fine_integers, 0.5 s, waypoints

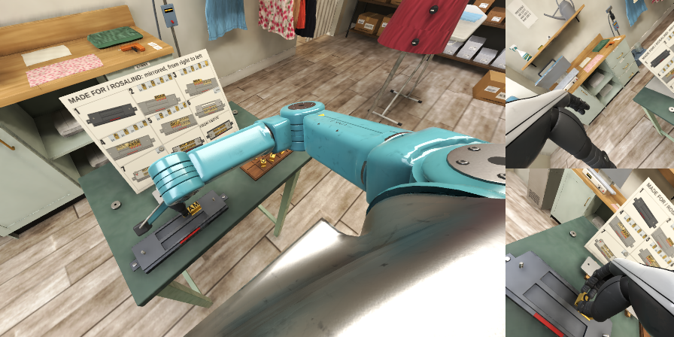R 413 -38 59, -13 -1 -99, 99 8 -13, 14, tips 15 32 124, 23 61 125, 6 61 125. L 504 353 420, 0 0 -100, -100 0 0, 96, tips 15 12 123, 21 -106 124, 4 -106 125. Base. Head -38 52. Camera 119 -46 520, 49 -38 -79, -61 -79 0
41318,-3836,5851,-20707,-22434,1416,1376,1511,3212,12397,2346,6061,12530,611,6115,12496,50372,35253,41960,22216,-22206,0,9600,1523,1199,12310,2117,-10566,12424,412,-10620,12530,0,0,0,-6602,9061

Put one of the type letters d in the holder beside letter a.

41389,-3849,4208,-20880,-22280,1381,33,1628,4101,12168,2264,5542,12375,571,5728,12288,50355,35274,41980,22217,-22207,2,9600,1523,1199,12310,2117,-10566,12424,412,-10620,12530,-13,-9,-1,-6581,9054
